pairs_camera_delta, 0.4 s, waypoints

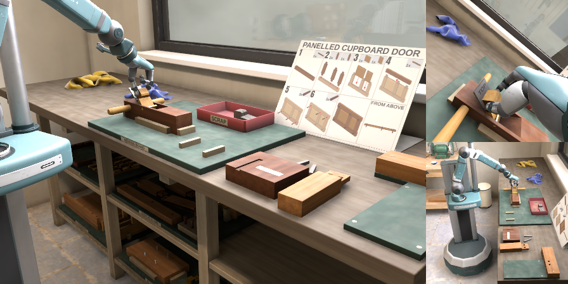R -238 -171 1423, -5 90 43, 74 -26 62, 13, tips 16 26 124, 15 64 125, 7 43 66. Base. Camera 410, -3 -95 -32

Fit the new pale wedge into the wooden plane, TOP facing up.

position x=+9 y=+12 z=-6 rotation rx=-0.8 ry=+0.2 rz=-0.6 grip=-12 thumb thumb_x=+3 thumb_y=+34 thumb_z=-14 index index_x=+7 index_y=-33 index_z=-16 middle middle_x=+0 middle_y=+1 middle_z=-2 | base forward=+0 left=+0 turn_left=+0.1
